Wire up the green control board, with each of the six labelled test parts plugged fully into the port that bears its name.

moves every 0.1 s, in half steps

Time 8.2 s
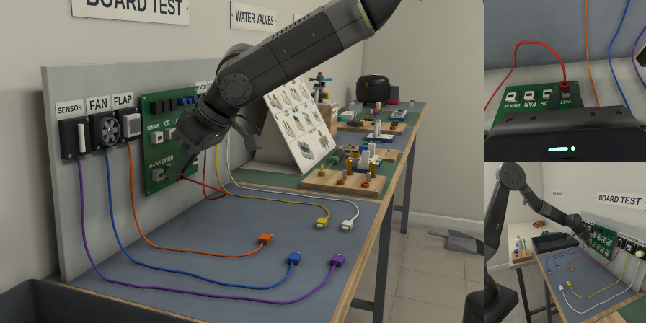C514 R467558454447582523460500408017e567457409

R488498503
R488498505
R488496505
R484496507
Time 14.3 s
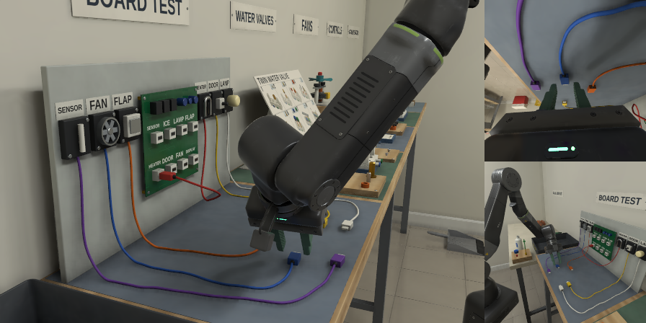C514 R521582428520582554406501534033e563460389

R502526500
R502516500500500500467
hold
hold
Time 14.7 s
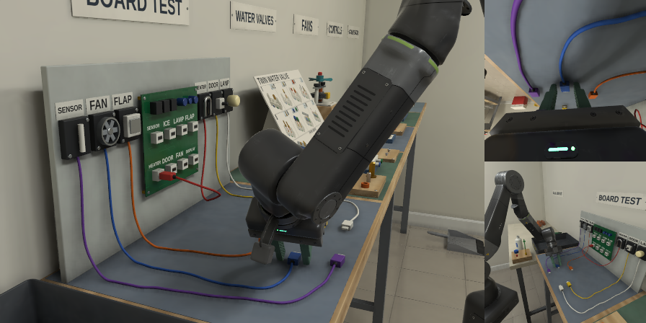C514 R521586428520582554406501533033e560462389

hold
hold
hold
R502496500
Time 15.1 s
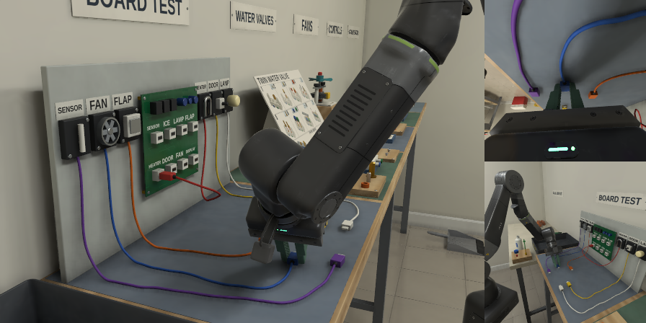C514 R521586428520582554406500533017e560462389

R502480500
R500458502500494502500
R491436515500476502500
R482422529500458500500
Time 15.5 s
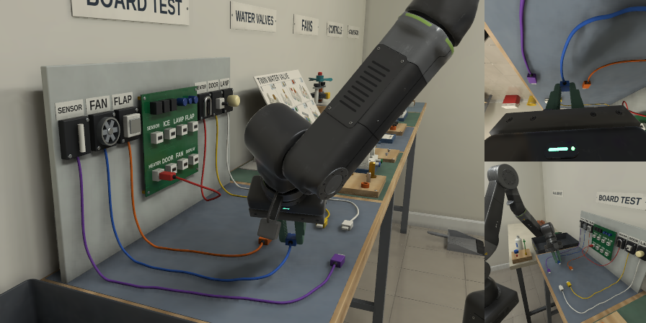C514 R519575430512582556402500522017e567457390

R471432544500450500500
R464452553502448500500
R462468555502446500500
R462474555500446500500
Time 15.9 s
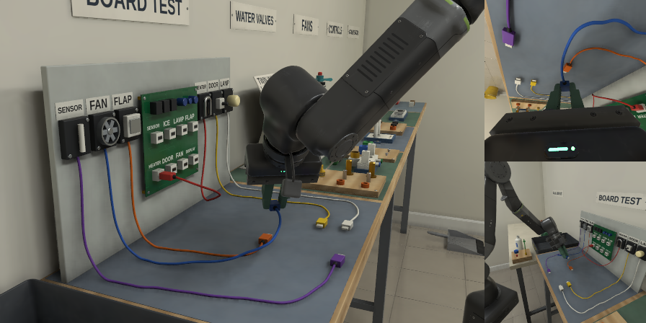C514 R512566441490582556402501483017e577451396

R462476553500446502500
R464478553500446502500
R466478553500446502500
R464478553500448500500
